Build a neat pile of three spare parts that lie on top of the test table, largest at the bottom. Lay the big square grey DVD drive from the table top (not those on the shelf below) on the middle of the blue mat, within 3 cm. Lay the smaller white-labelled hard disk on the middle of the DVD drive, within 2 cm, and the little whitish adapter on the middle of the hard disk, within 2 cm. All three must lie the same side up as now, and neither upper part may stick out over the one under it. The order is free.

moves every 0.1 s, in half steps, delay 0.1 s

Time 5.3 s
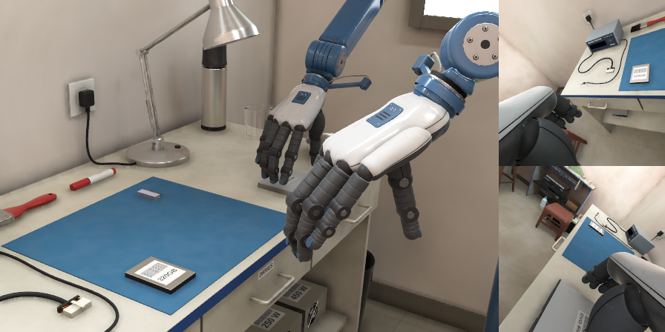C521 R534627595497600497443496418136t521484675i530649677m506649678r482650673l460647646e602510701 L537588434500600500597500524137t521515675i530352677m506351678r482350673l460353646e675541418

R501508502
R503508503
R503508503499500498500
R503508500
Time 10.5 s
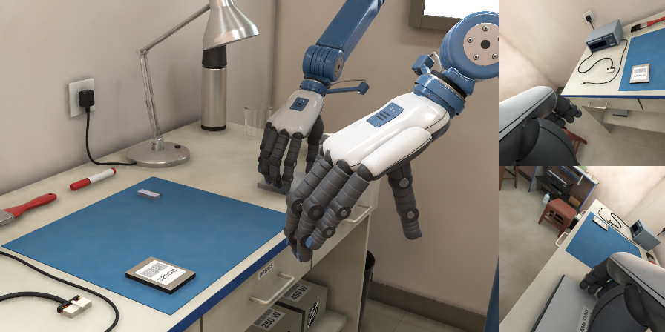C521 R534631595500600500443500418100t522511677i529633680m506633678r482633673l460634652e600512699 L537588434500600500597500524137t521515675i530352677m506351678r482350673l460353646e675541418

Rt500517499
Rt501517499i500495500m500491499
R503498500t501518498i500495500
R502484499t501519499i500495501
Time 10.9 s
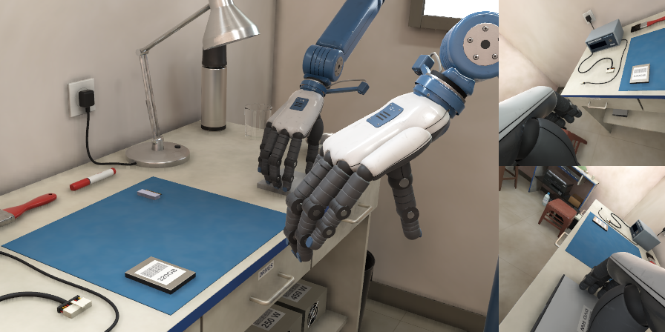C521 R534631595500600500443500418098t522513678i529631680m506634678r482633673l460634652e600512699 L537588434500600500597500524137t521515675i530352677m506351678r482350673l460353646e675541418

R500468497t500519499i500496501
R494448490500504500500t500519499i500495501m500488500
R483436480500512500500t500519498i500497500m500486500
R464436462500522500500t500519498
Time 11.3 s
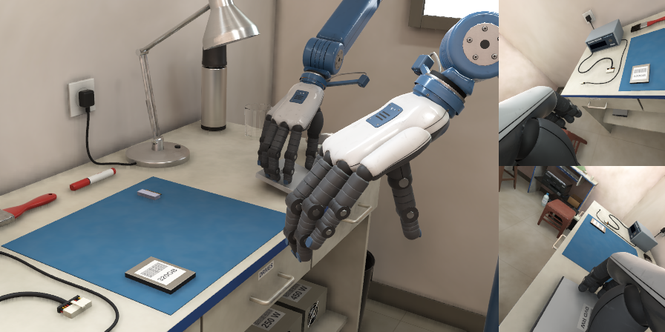C521 R533625594500600500441500419094t523517678i529626681m505638678r482633673l460634652e600510701 L537588434500600500597500524137t521515675i530352677m506351678r482350673l460353646e675541418

R447444445500530500500t500519498i500498500m501484500
R439460439501536502500t500520498
R439474439501536502500t500521498i500498500
R440486441501536502500t500522497i500498500m500483499
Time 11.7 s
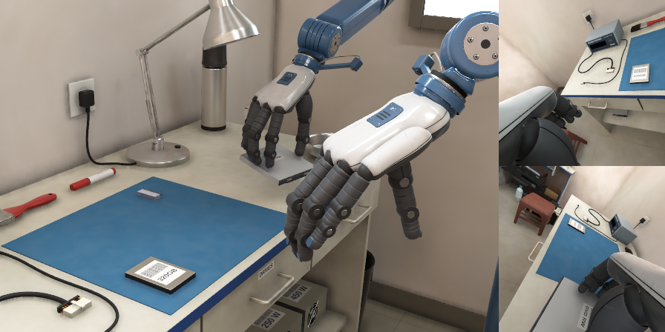C521 R523614584501600499426500433091t524519678i529623681m505639678r482633673l460634652e605522692 L537588434500600500597500524137t521515675i530352677m506351678r482350673l460353646e675541418

R443492444501536502500t499522497i500498500m500482499
R447494445501536502500t499523497i500498500
R446494447503536503500t500524496i500498500m501480499
R448496447503536503500i500498500
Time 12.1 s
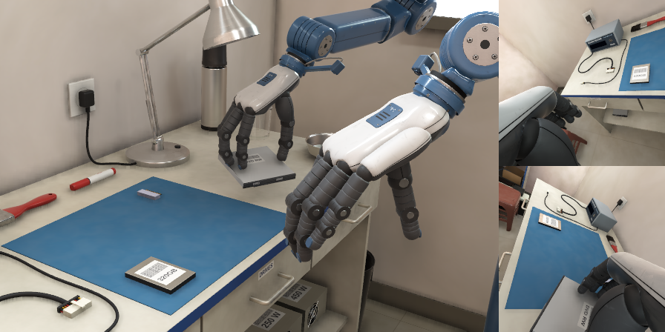C521 R510612573502600500410501456089t524520678i529621681m505641678r482633673l460634652e608542671 L537588434500600500597500524137t521515675i530352677m506351678r482350673l460353646e675541418

R450498448500536503500t500525496i500498500
R450496448500536503500t499526496i500498500
R450496448501536502500t499526496i500498500m501478500e478544384
R448496447503536503500
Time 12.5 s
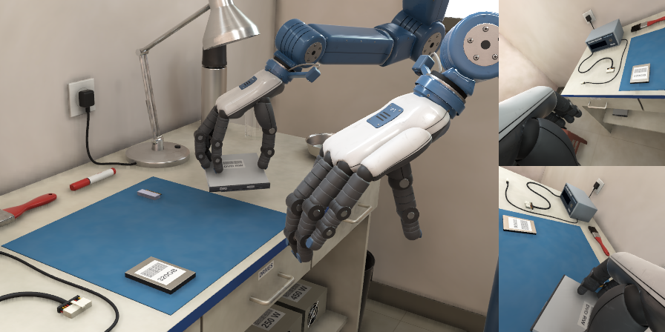C521 R499612562502600499402501483087t524522677i529618681m505642678r482633673l460634652e608556646 L537588434500600500597500524137t521515675i530352677m506351678r482350673l460353646e676541418

R447496448503534503500
R448498447501534502500e456522395
R446498447501536502500e430508420
R443498444501536502500e409498436
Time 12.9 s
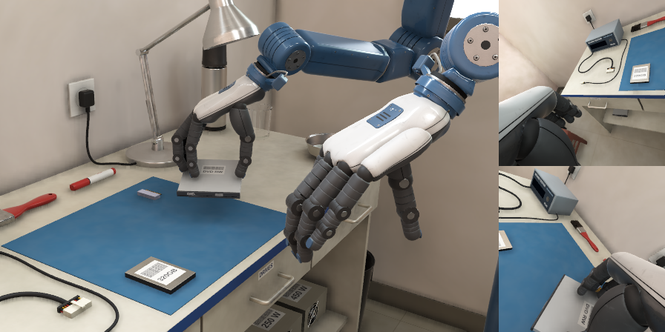C521 R487612551502600499400502510086t525523678i529617681m505643678r482633673l460634652e601562622 L537589434500600500597500524137t521515675i530352677m506351678r482350673l460353646e676541418

R440498443501536502500e399488442
R440506441501534502500e390480444
R437514440501534502500e383470445
R440526446500530500500e401470438
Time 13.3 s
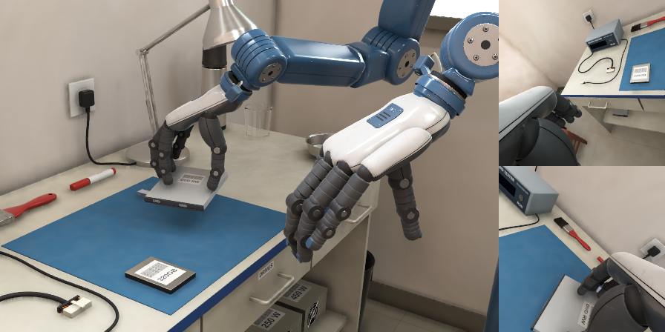C521 R474614538501600500407501537086t525523678i529617681m505643678r482633673l460634652e580560609 L537588434500600500597500524137t521515675i530352677m506351678r482350673l460353646e676541418

R448534453500526500500e433476426
R467542468498516501500
R483542483498506501500
R495534497
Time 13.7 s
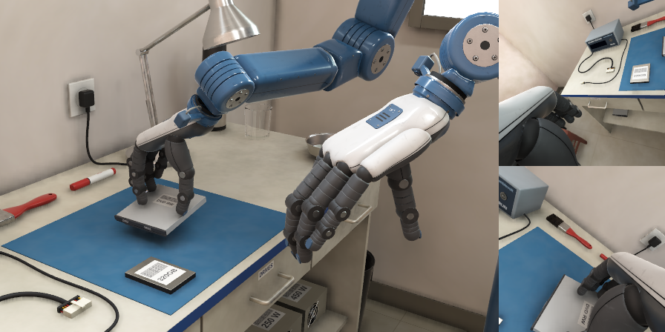C521 R463622527502600500416501554086t525523678i529617681m505643678r482633673l460634652e565555595 L537589434500600500597500524137t521515675i530352677m506351678r482350673l460353646e676541418

R501522502
R504512502
hold
hold
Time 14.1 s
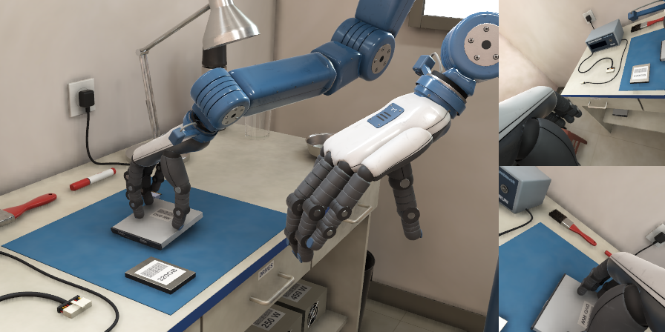C521 R462628527502600500416501555086t525523678i529617681m505643678r482633673l460634652e564555593 L537588434500600500597500524137t521515675i530352677m506351678r482350673l460353646e676541418

hold
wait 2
R501498504
hold
R501496504
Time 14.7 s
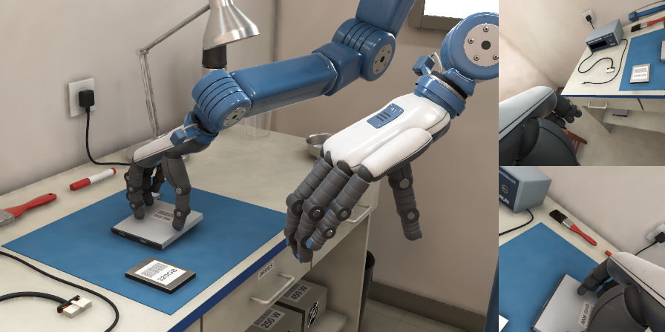C521 R462628526501600500416501555086t525523678i529617681m505643678r482633673l460634652e565555593 L537589434500600500597500524137t521515675i530352677m506351678r482350673l460353646e676541418

hold
hold
R501498502
R503502500
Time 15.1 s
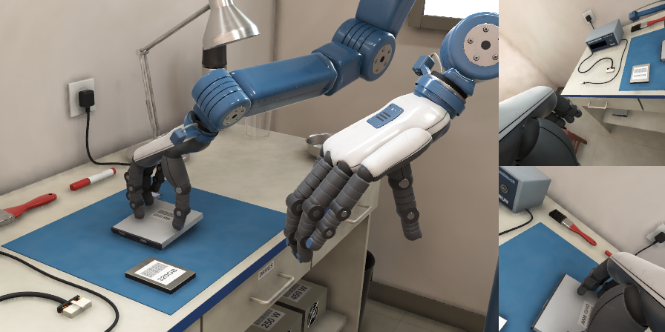C521 R462628527501600500416501555086t525523678i529617681m505643678r482633673l460634652e565555593 L537589434500600500597500524137t521515675i530352677m506351678r482350673l460353646e676541418

R507504499
R509506498501498502500m501476499
R509506498
R507506499498498501500t498473502i501501497m500495500r500486500l500494502
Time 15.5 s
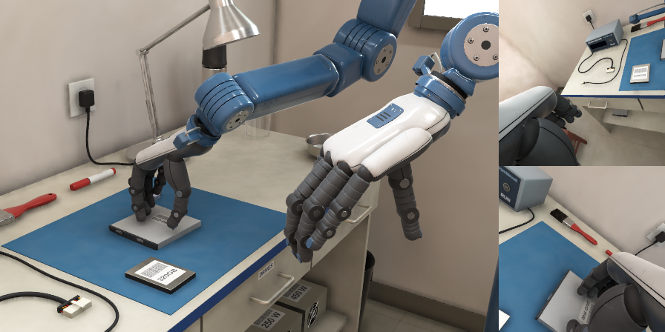C521 R463629526501600500416500554053t524545674i529617681m506621677r482633673l460634652e565556593 L537589434500600500597500524137t521515675i530352677m506351678r482350673l460353646e676541418

R507506499t498468503r500487500l500491502
R504504502i501502498l500493502
Ri500501499l500494501
hold
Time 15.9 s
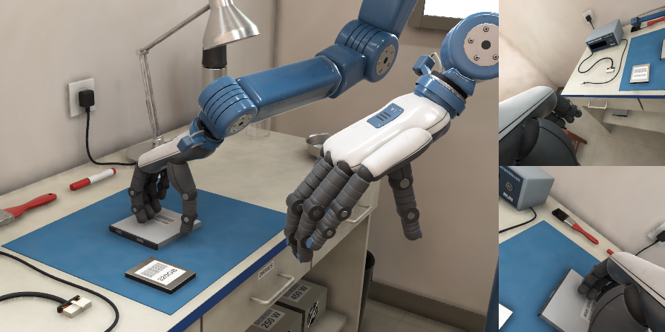C521 R464631526500600500416500553082t521515677i530618678m506618678r482620673l460625655e566556593 L537589434500600500597500524137t521515675i530352677m506351678r482350673l460353646e676541418

R501498502
hold
Rm500501501
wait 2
Rt500496500i500503500m500504500r500503500l500504500
Rt500493500i500507500m500509500r500506500l501504500
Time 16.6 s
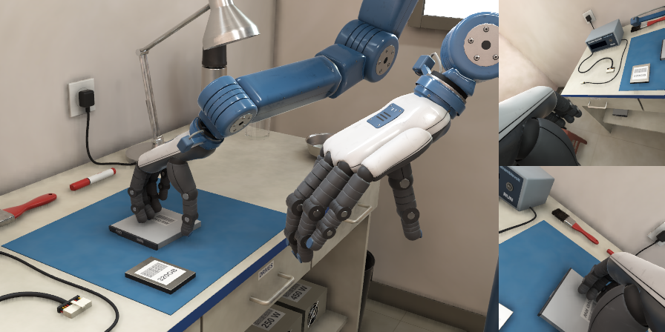C521 R464630526500600500416500554083t521514677i530619678m506619678r482620673l461622655e566556593 L537589434500600500597500524137t521515675i530352677m506351678r482350673l460353646e676541418

Rt500490500i500510501m499514500r500509500l501505499
Rt500492500m499513500r500508500l500505498
Ri500504500m500510500l500506498
Rl500503499
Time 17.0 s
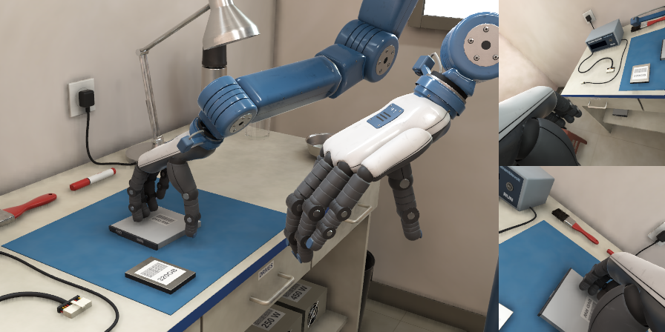C521 R464630526500600500416500553106t521504677i530629679m505633678r482630673l461629654e566556593 L537589434500600500597500524137t521515675i530352677m506351678r482350673l460353646e676541418

Rm500502500
Rm500499500l500501500
R501496502m500498500
R501492502m500497500
R501484502m500496500
R501476504
